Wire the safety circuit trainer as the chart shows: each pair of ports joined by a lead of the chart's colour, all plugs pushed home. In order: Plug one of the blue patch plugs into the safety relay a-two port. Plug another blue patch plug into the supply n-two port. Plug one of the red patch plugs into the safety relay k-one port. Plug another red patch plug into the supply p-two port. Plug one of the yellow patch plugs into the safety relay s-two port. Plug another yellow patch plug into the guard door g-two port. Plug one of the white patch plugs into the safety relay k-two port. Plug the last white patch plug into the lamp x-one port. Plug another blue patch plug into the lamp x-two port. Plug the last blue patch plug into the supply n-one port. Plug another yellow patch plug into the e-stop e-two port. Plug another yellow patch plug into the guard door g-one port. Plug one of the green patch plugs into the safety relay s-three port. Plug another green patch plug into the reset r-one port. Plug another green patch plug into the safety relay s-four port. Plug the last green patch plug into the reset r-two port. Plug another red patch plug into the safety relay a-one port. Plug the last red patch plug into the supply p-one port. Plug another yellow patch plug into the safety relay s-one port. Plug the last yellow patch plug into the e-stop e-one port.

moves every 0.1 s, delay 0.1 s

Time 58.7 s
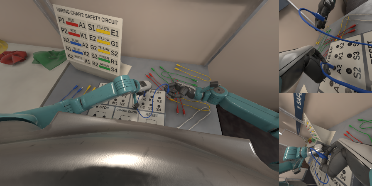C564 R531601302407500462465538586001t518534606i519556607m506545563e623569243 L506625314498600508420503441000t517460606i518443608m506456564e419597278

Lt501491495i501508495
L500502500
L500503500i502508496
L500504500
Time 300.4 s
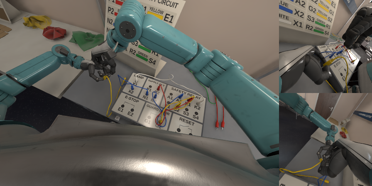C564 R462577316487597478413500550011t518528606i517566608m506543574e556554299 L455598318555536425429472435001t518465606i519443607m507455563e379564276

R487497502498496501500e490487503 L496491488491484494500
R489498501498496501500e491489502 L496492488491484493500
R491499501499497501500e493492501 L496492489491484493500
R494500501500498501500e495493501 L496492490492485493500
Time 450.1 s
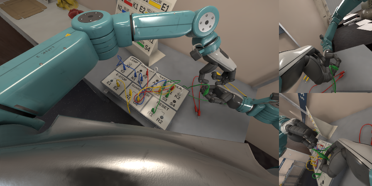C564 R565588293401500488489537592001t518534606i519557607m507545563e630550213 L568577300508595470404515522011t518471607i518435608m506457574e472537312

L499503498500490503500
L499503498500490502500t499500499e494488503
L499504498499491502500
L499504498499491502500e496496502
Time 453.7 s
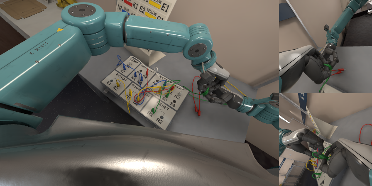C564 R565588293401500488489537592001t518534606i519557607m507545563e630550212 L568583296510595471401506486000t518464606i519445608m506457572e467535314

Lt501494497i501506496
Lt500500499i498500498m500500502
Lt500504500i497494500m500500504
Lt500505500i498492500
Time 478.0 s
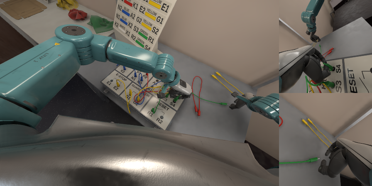C564 R630622295500600500580500559009t518530606i518564608m507543574e629553212 L546608298504600495400504508000t517461606i518443608m506455563e451547317

hold
hold
L500503499502500501500t502489494i502511494e503496500
L500504499504500501500t503487492i503513492
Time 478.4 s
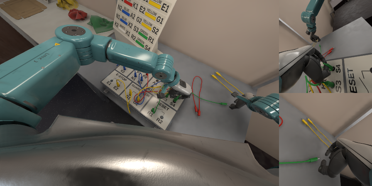C564 R630622295500600500580500559009t518530606i518564608m507543574e629553212 L546608298504600495400504508000t517461606i519443608m506455563e451548317

L499507499504500501500t502486492
L499511499i503514492
L499512499501500501500
L499514499
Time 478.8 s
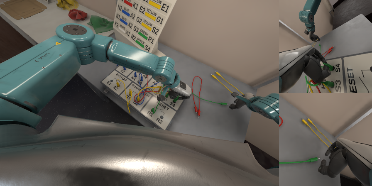C564 R630622295500600500580500559009t518530606i518564608m507543574e629554212 L547609298503600499400503508000t517461606i518443608m506455563e452547317

L498516500
L498517500
hold
hold
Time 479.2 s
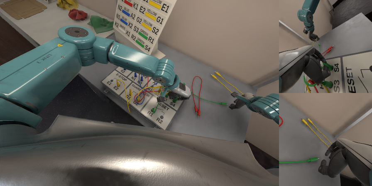C564 R630622295500600500580500559009t518530606i518564608m507543574e629554212 L547612298503600500400503508000t517460605i519444606m506455563e453549317

hold
R500494501500498500500 L498505500t503489495i502511495m500500501
R500488502500494500500 L498500500t502497499i501503499m500501505
R500489502500489500500 L498497500t501507501i499494501m500499507
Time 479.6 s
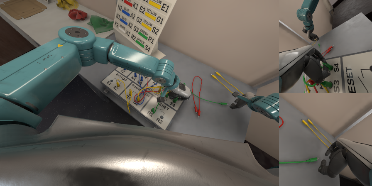C564 R630621295500600500580500560009t518530606i518564608m507543574e630553212 L547611298503600500400503508000t517460605i519444606m506455563e452548317

R500493502500485500500 L499494500t501510502i499491501m500501509
R500496503500483500500 L500485500t500512502i498490501m500500507
R501498504501482500500 L500478500t500510502i499495501m500501504
R501501505501482500500 L500470500t500507500m500500502
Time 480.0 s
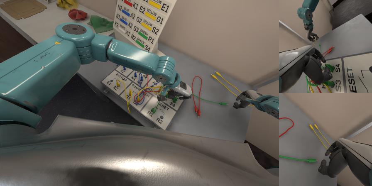C564 R630618296500600500564500577009t518530606i518564608m507543574e629551208 L546607298502600500400502508010t517471607i518435608m506456573e452547317

R500504503500483500500 L500466500t500502499e501476503
R500505503500483500500 L500473500t500498499
R500505502500483500500 L500486500
R500505502500482500500
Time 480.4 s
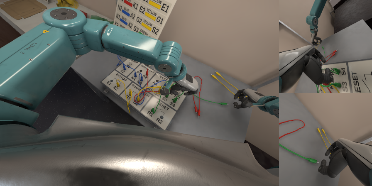C564 R630619297500600500544500590009t518530606i518564608m507543574e629550206 L546596298502600500400502508014t517474606i517434608m506456574e452538318

R500505502500482500500
R500505501500483501500e502495503 Lt500499500
R500504501500483501500e501498502
R500504500500487500500e501498502
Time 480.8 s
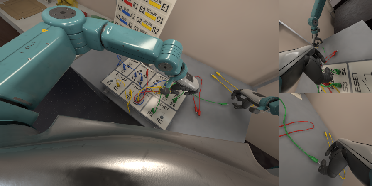C564 R630621298499600500517500599009t518530606i518564608m507543574e630546207 L546595298502600500400502508012t517472606i517434608m506456574e452538318

R500503500500491499500e501498502
R500502500500495500500
hold
hold
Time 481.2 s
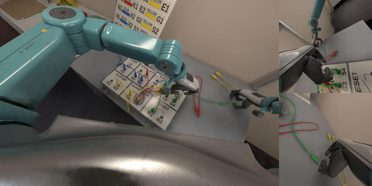C564 R630622298500600500505500600009t518530606i518564608m507543574e630546208 L546595298502600500400502508012t517472606i517434608m506456574e452538318

hold
R496508500500501500500
R492517500500503500500
R493520500
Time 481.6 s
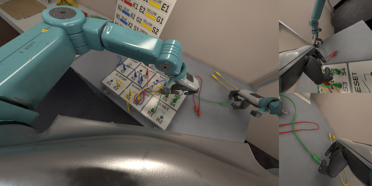C564 R629625298500600500506500600009t518530606i518564608m507543574e630546208 L546595298502600500400502508012t517472606i517434608m506456574e452538318

R495519500500502500500
R498515500
R499510500
R500505500
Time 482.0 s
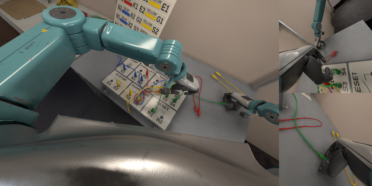C564 R627632298500600500509500600009t518530606i518564608m507543574e631546212 L546595298502600500400502508012t517472606i517434608m506456574e452538318

hold
hold
R500501500t500503500i500497500 L502498500
Rt500505500i500495500 L504496501499501500500
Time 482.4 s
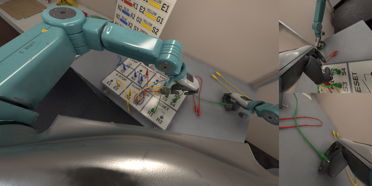C564 R627633298500600500509500600009t518530606i518564608m507543574e631546213 L546595298502600500400502508012t517472606i517434608m506456574e452538318

R500501500 L504494501498501500500
Ri501495500 L504494501498500501500
Ri501495500 L504495501498500501500
R499500500t500498499i500499499 L505495501498501500500
